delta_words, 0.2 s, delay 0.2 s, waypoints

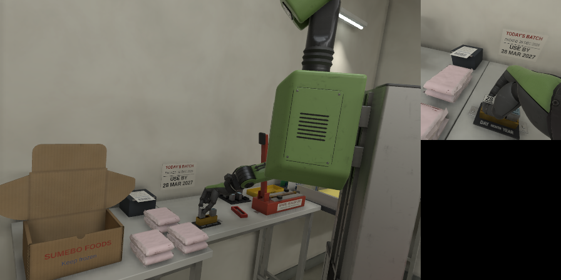R 16 422 1059, -40 89 -22, -59 -6 81, 6, tips 16 31 124, 16 59 126, 6 45 63, -10 43 55. Base. Camera 491, 1 13 99, 99 -11 0

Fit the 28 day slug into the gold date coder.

R down 12 away 1 cw 1 close 6t502516495i503486495m500500500r500499501 B500500500
